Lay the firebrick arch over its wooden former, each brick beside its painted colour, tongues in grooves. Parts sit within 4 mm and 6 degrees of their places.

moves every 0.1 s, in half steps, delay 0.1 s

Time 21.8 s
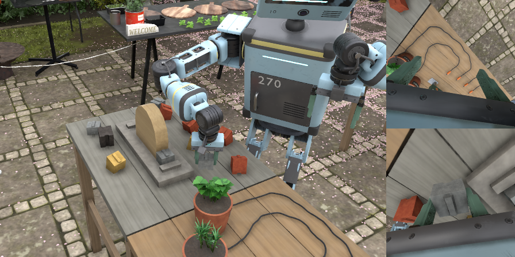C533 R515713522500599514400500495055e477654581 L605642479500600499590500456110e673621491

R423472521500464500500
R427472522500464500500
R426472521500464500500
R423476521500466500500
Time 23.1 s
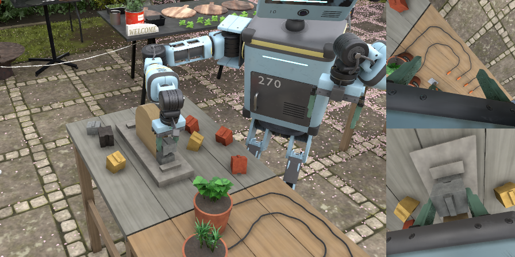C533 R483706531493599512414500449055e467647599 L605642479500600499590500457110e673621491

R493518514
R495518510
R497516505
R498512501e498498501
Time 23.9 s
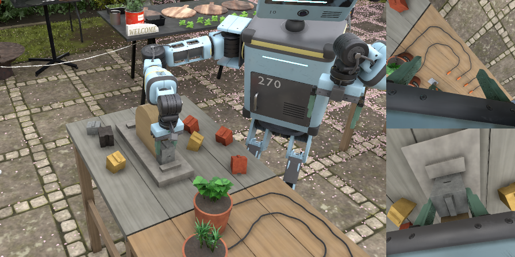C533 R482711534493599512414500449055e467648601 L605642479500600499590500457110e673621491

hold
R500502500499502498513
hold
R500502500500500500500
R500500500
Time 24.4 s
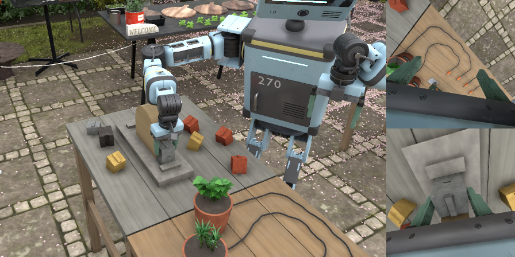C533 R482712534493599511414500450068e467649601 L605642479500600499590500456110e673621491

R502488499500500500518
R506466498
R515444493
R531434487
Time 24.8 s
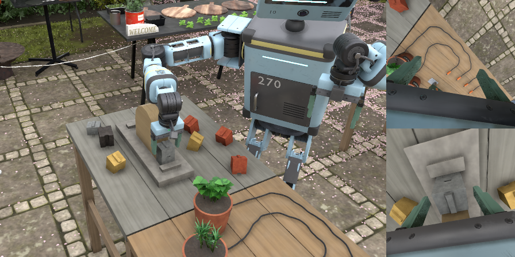C533 R483707533493599511414500450086e467646601 L605642479500600499590500456110e673621491

R551440483
R570456483
R583480490
R592502501500504500500
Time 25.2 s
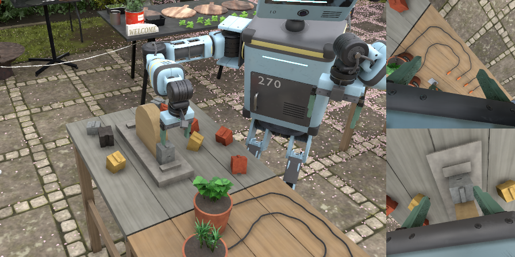C533 R495695530493599511414500449086e469643593 L605642479500600499590500457110e673621491

R596518508499512498500e517508467
R594528515495520497500
R592534516492526496500
R592538516492528496500
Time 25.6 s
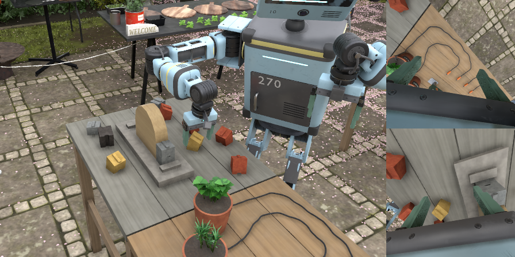C533 R516700532495599509409499459086e473647587 L605642479500600499590500456110e673621491

R594534512492530496500
R595534506492532496500
R592532501492530496500
R588530499493528498500
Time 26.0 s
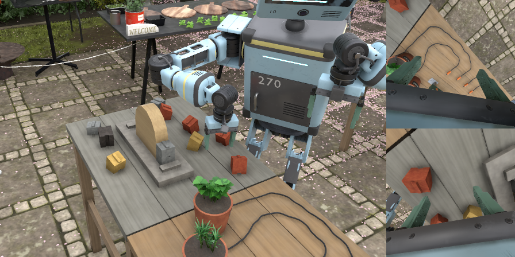C533 R537708534499600504402500481086e479654579 L605642479500600499590499457110e673621491

R575526499493522498500
R557520502496512498500e529514470
R534512503499506498500
R513504500
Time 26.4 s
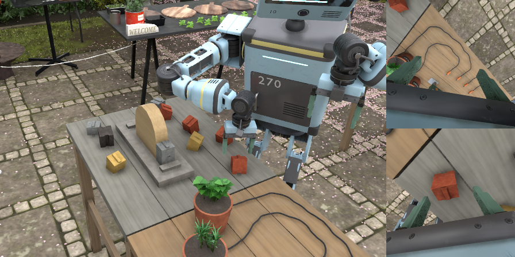C533 R552713534500600500400500495086e485658573 L605642479500600499590500457110e673621491

hold
hold
R499528498498498501500
R499558498
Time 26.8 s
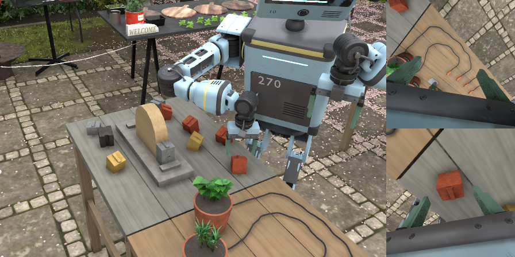C533 R552714534501600499400501495086e486659573 L605642479500600499590500456110e673621491

R500572500
R500566500500500500460
R500546500500500500460
R500522500500500500460
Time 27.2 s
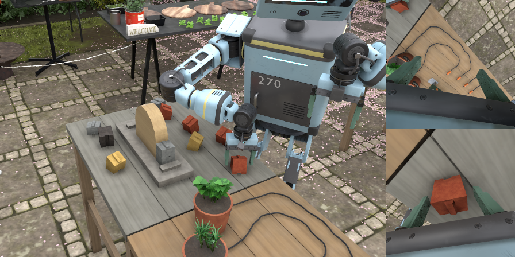C533 R552728534500600500400500495074e487666574 L605642479500600499590500456110e673621491

R500506500498500501460
R500502500498500501460
R500502500500500500490
R500502500500500500490
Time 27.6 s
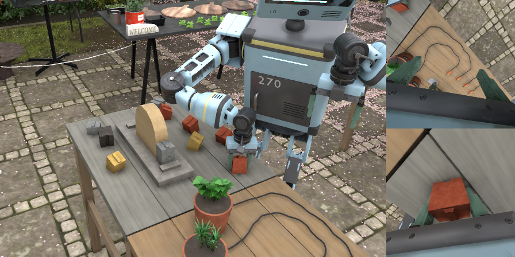C533 R552730534500600499400500495055e487666574 L605642479500600499590500456110e673621491

R500502500500500500490
hold
hold
R493490501
R480476501
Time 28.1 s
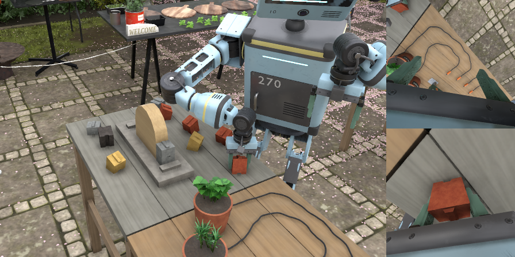C533 R552729534500600500400500495055e487666574 L605642479500600499590500457110e673621491

R453456500498496501500
R428442501501492502500
R412440501500486500500
R406446501500482500500e450450555
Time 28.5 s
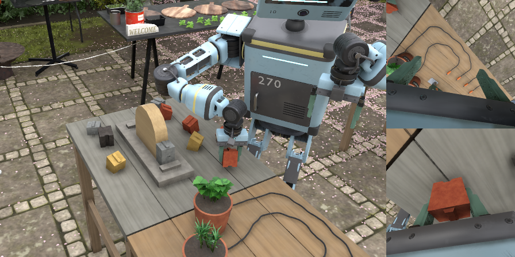C533 R537718534500600499401500488055e478658582 L605642479500600499590500456110e673621491

R404450498500478500500e457454555
R404452492500478500500e466460553
R407448495501476502500
R408442499501476502500
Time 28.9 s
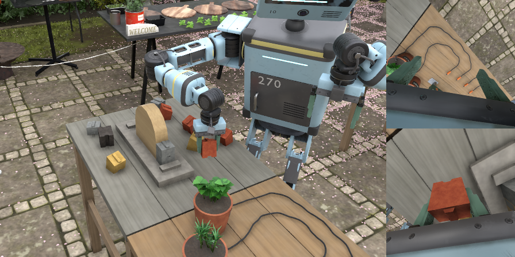C533 R516707533500600499404499471055e469649594 L605642479500600499590500456110e673620491

R406446501500476500500
R404454498500478500500
R404466495500480500500
R410476493500482500500
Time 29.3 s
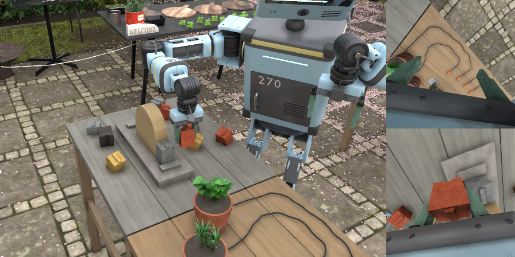C533 R495697533500600499410499456055e465644604 L605642479500600499590500457110e673621491

R425488492500486500500
R447496493501490502500
R473500496
R493498498
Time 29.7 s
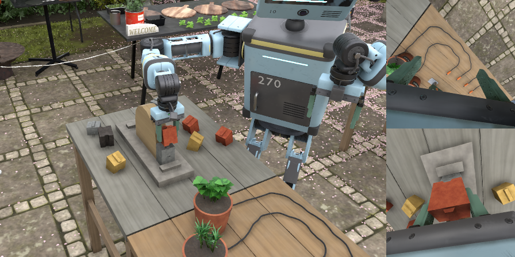C533 R483696532500600500414500449055e465643607 L605642479500600499590500457110e673621491

R500498500498500501500
hold
hold
R498508507
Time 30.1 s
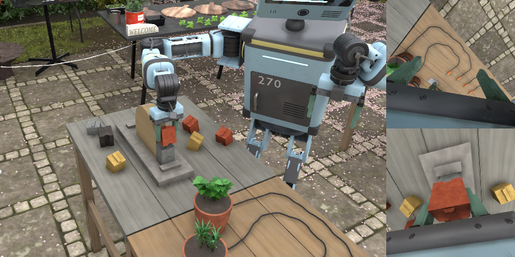C533 R483696532499600499414499449055e465643607 L605642479500600499590500457110e673621491

R495516512502500499500
R493518514
R495518510
R497516505
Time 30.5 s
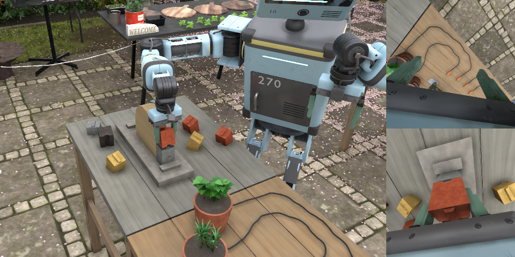C533 R482700534500600499414500449055e464644609 L605642479500600499590500456110e673621491

R497512503
R500506500
R500504500
hold
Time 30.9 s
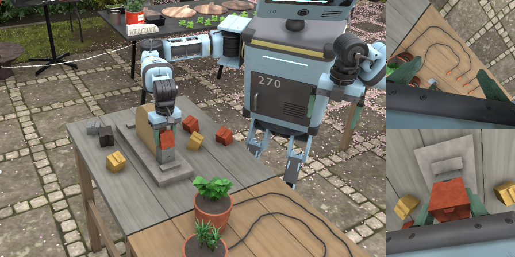C533 R481702534500600499414500449055e464645610 L605642479500600499590500456110e673620491

hold
hold
R500502500500500500513
hold
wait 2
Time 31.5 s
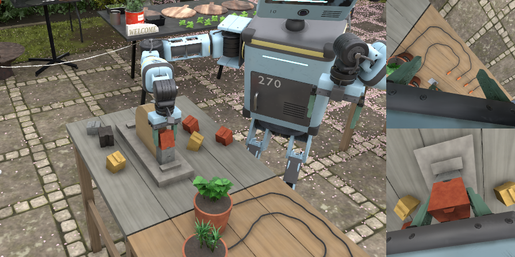C533 R481702534500600499414500449068e464645610 L605642479500600499590500456110e673621491

R498486501500500500518
R498462504e497478505
R495442512500508500500
R491430521503522500500
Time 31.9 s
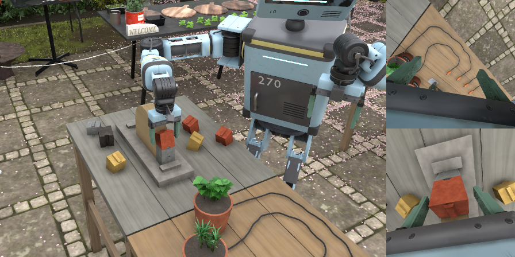C533 R481697535500600499414500449086e464642611 L605642479500600499590500457110e673621491

R488430529504532502500
R487438537504536502500
R486448546504536502500
R487456550504536502500
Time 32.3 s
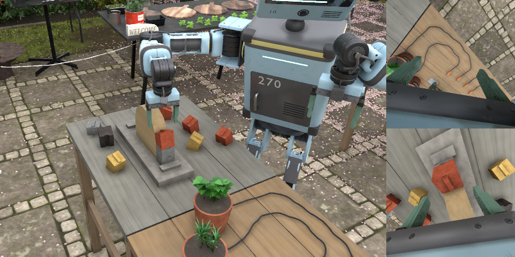C533 R478682542499600502404500472086e463637617 L605642479500600499590500456110e673621491

R490464556506536500500
R492474559506536500500
R492484559506536500500
R494494560504536499500
